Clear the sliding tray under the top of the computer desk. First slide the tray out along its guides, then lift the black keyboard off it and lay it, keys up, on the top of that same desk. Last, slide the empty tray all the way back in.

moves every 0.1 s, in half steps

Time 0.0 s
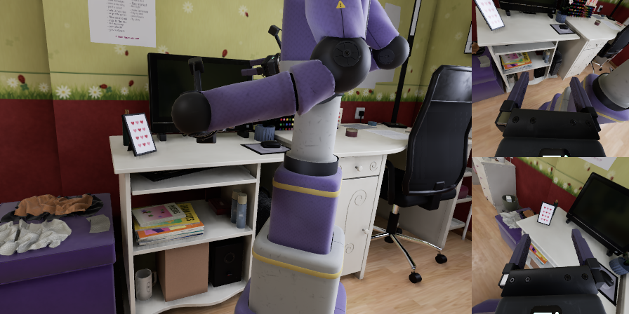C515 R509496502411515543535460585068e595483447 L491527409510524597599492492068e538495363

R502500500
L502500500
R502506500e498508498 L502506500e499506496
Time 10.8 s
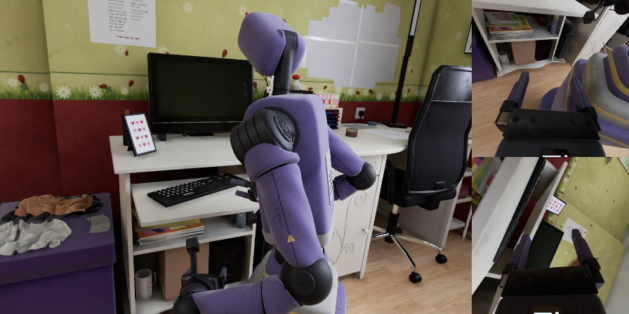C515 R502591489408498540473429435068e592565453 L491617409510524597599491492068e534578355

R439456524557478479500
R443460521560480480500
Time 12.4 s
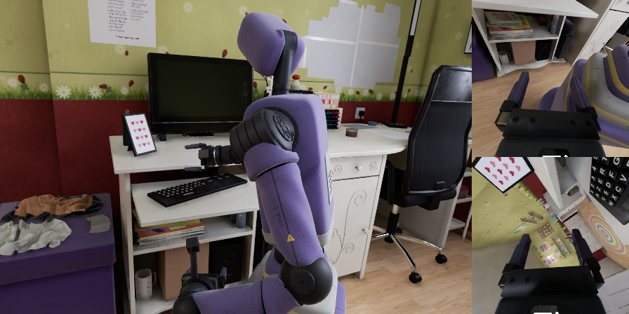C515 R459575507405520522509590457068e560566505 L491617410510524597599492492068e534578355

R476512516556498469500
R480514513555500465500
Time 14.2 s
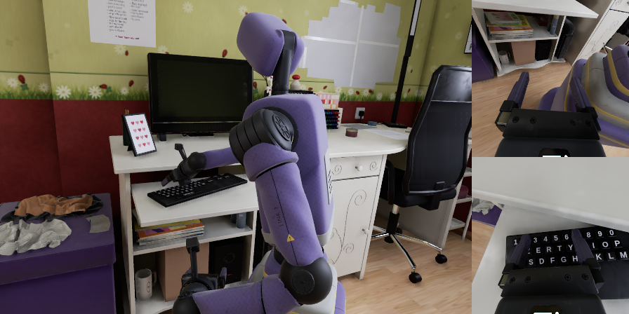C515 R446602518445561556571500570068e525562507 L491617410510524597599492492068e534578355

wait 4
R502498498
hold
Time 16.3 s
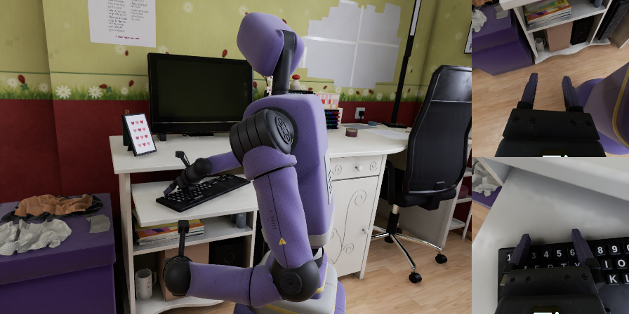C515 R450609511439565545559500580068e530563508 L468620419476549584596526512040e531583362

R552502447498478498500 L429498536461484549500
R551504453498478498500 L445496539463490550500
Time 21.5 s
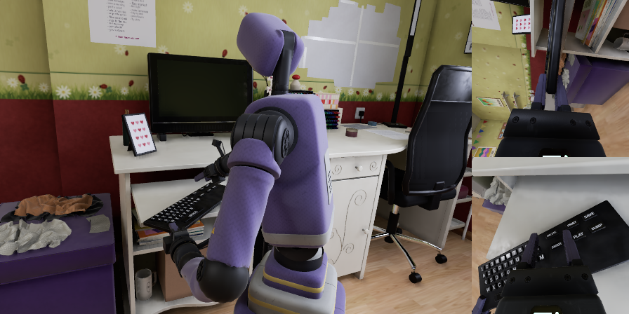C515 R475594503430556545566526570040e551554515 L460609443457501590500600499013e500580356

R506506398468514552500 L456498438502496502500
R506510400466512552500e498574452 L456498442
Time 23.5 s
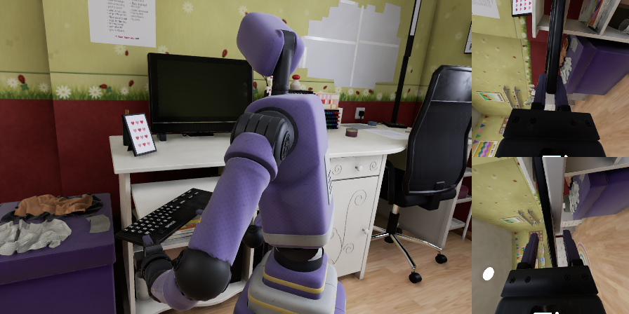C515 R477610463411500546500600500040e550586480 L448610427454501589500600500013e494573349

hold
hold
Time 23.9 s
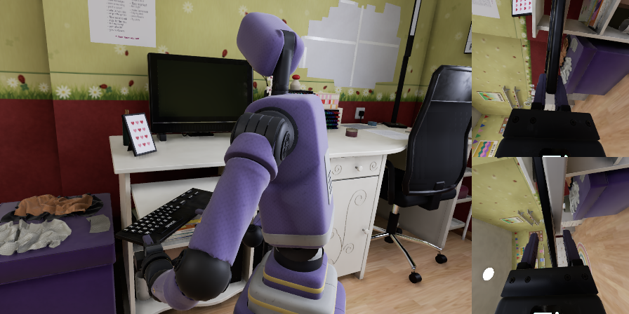C515 R476610463411500546500600500040e550586481 L448610427454501589500600500013e494573349

R479498518e479498509
R476500516
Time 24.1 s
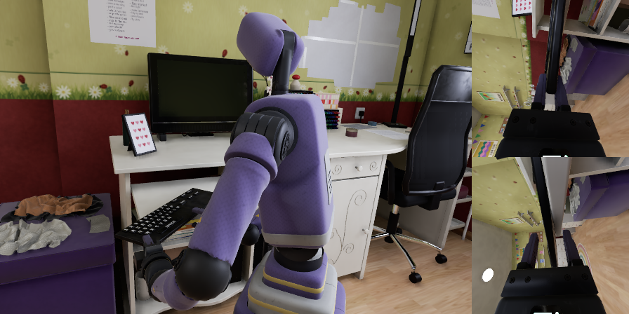C515 R474610465411500546500600500040e548585482 L448610427454501589500600500013e494573349

R476500516
R480498513
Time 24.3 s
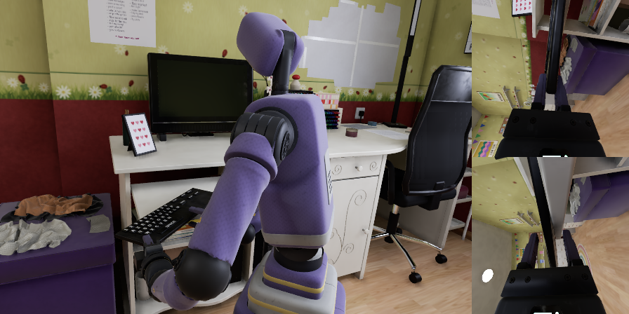C515 R470610467411500546500600500040e546585482 L448610427454501589500600500013e494573349

R489498508
hold
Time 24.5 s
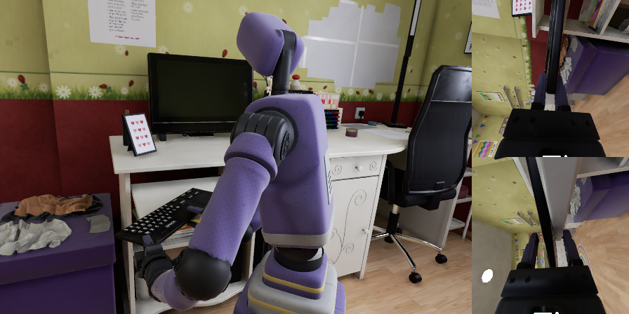C515 R469610468411500546500600500040e546585482 L448610427454501589500600500013e494573349

R500498500
R500498500500500500460
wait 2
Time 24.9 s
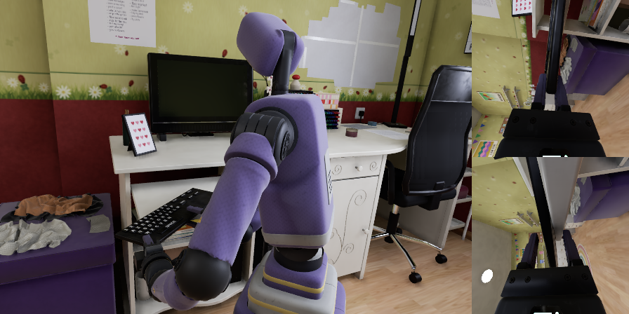C515 R469610468411500547500600500039e545585482 L448610427454501589500600500013e494573349

hold
hold
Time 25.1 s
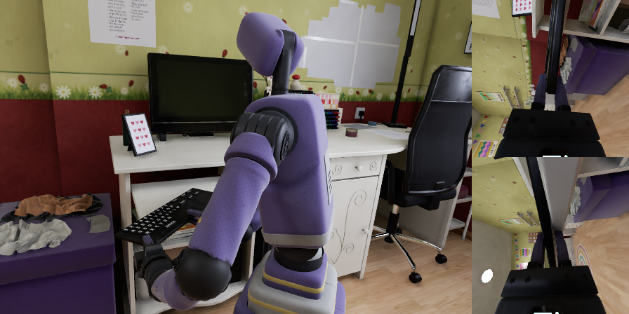C515 R469610468411499547500600500013e545585482 L448610427454500589500600500013e494573349

hold
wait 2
L502496500500500500529
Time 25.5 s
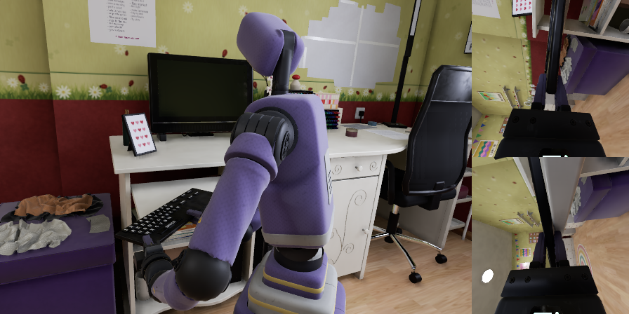C515 R469610468411500547500600500013e545585482 L448610427454500589500600500013e494573349

hold
hold
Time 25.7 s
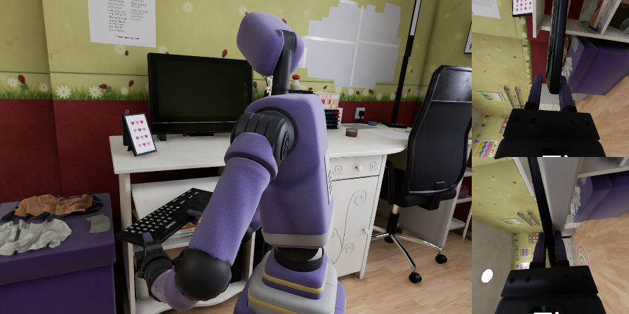C515 R469610468411500546500600500013e545585482 L448609427454500589500600500026e494573349

hold
hold
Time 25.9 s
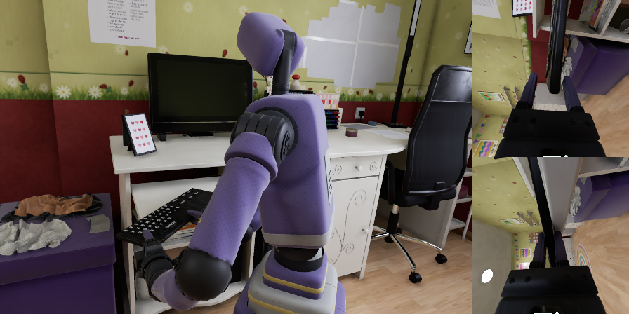C515 R469610468411500546500600500013e545585482 L448609427454500589500600500042e494573349

L502500502
L505500495
L511498480
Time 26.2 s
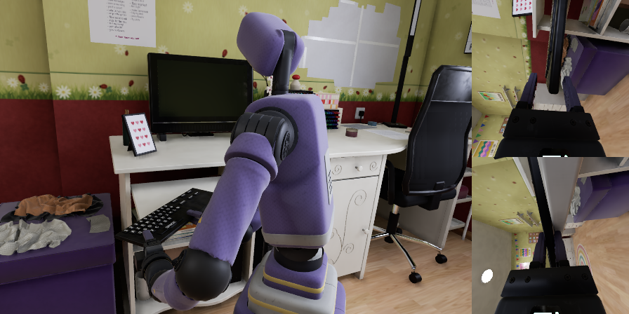C515 R469610468411500546500600500013e545585482 L448609427454500589500600500042e494573349

L519498465
L527500451
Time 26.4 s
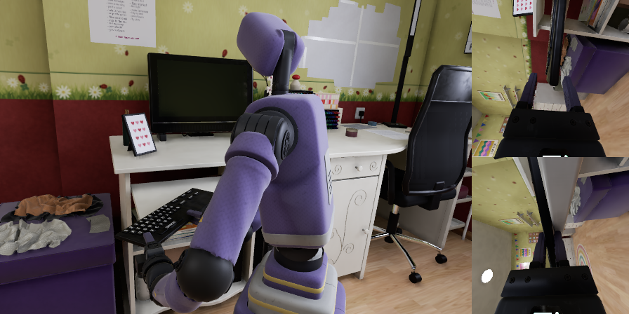C515 R469610468411500546500600500013e545585482 L450610423454501589500600499042e495571346

L522504446498498498526
L505514444491496495500
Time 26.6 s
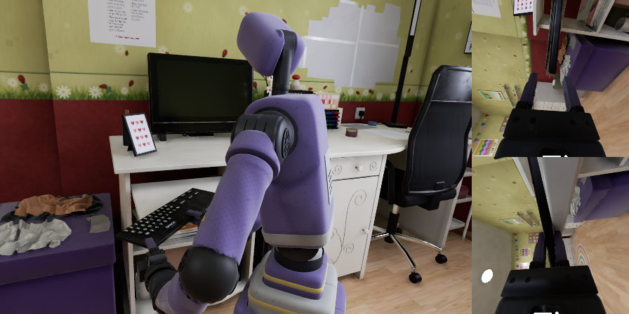C515 R469610468411500546500600500013e545585482 L453610416453502588501600499042e496568343

R502492500 L489526443487496492500
R502476500 L478534439482494491500
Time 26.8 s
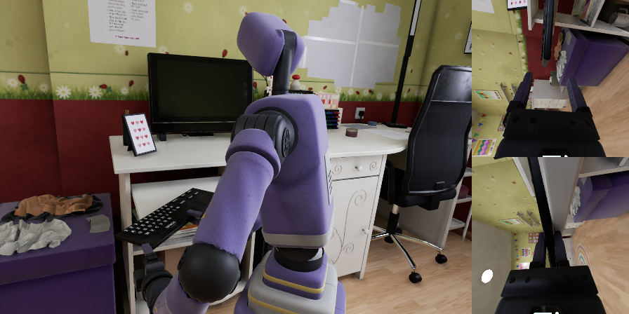C515 R469610468411501547501600500013e546585482 L451613410452507587504600494063e496566341

R503454504500502502500 L479532443482494491500
R507434507 L485524458487494492500
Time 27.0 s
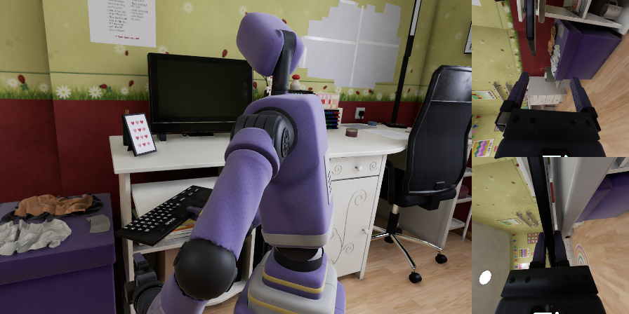C515 R469606468412502547502600500013e547585484 L449617404451515586508599487068e495564340

R515420518501510504500 L492512475491496495500
R524414535501520504500 L498504490
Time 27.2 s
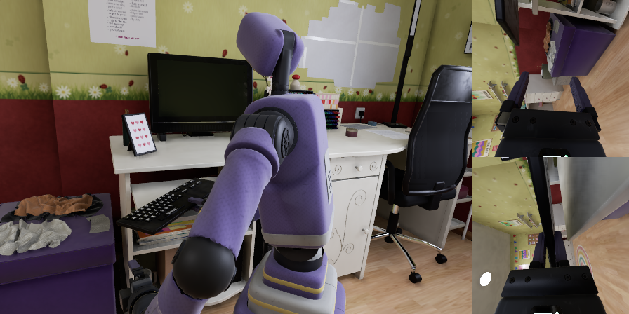C515 R471598470413502550503600500013e549583486 L448619400450519584510598484068e495563339

R533418552501526506500e511488520
R537426565501530506500e510486525
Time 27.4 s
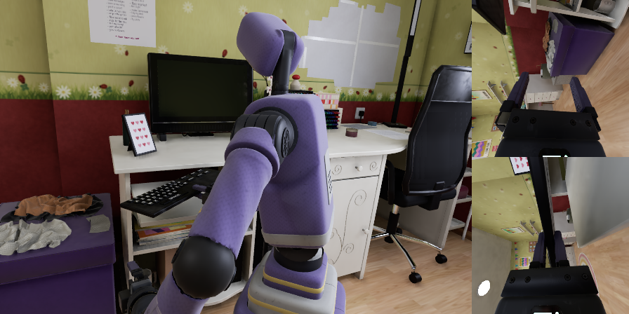C515 R474589475419502558502600500013e550582488 L448619400450519584510598484068e495563339

R537440577501532506500e510484527
R532458588501530506500e511478533
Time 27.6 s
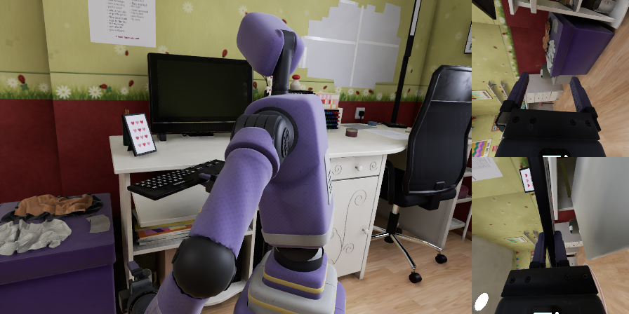C515 R478583483426502568502600499013e552580491 L448619400450519584510598484068e495563339

R526472597503530504500e510474537
R522484602503528504500e508470537
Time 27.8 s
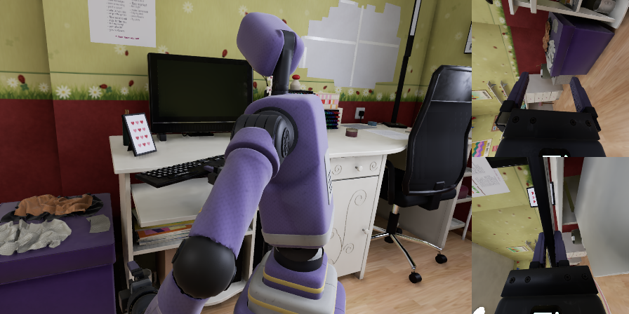C515 R480580491432502573502600499013e553578495 L448619400450519584510598484068e495563339

R522492602503528504500e508468537
R522496602503526504500e507470533
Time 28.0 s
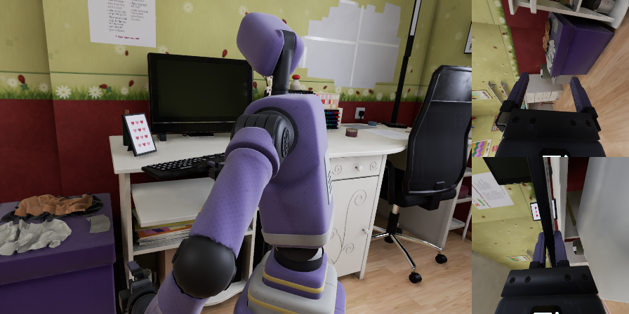C515 R482579502440502580502600499013e554574499 L448619400450519584510598484068e495563339

R520498600503526504500e505470530
R520498600505526503500e502470528
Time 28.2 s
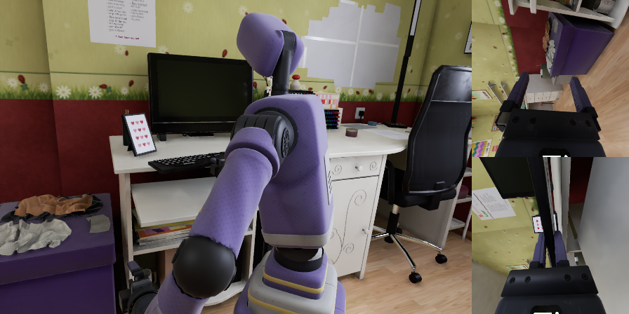C515 R484580516451502587501600498013e555570503 L448619400450519584510598483068e495563339

R521498596505522503500
R520498588502520502500
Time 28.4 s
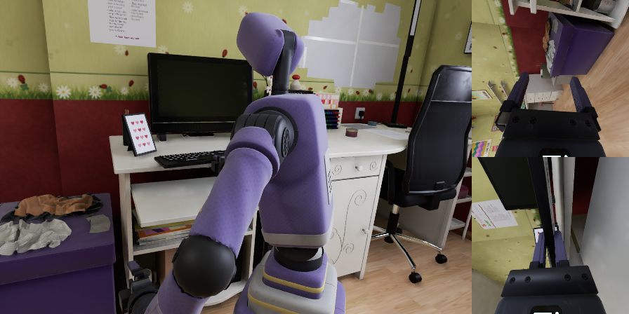C515 R486580527458501591501600499013e556567506 L448619400450519584510598484068e495563339

R518498572502518502500
R512498551505512503500
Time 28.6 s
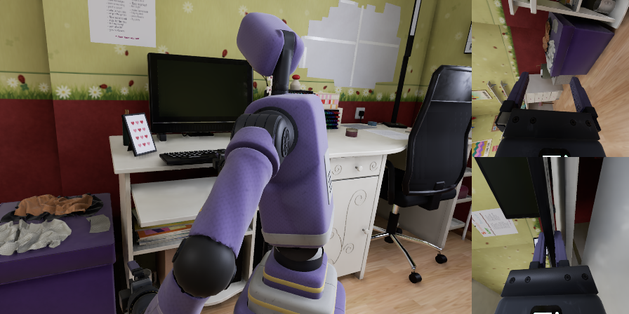C515 R487580535464502593501600498013e556565507 L448619400450519584510598483068e495563339

R509496531505506503500
R506496513502504502500
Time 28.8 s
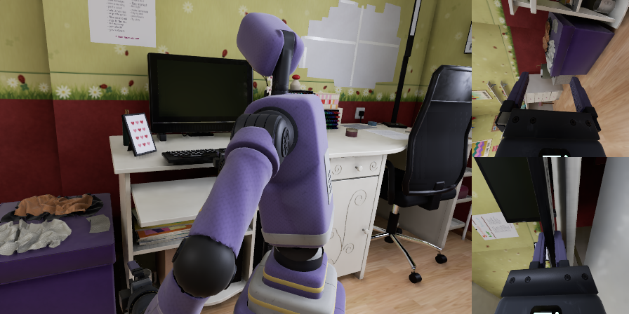C515 R488580538466501594501600499013e556564508 L448619400450519584510598483068e495563339

hold
hold
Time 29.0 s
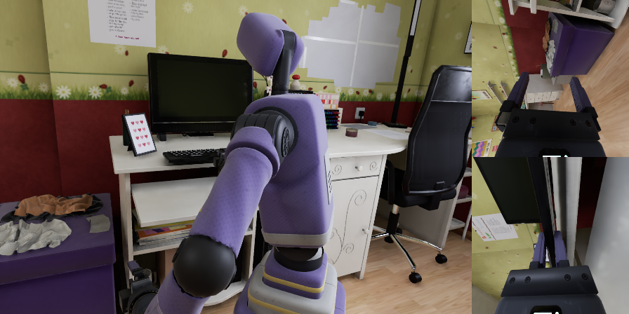C515 R488581539467502594501600499013e556564508 L448619400450519584510598483068e495563339

R502494500505500503500
hold
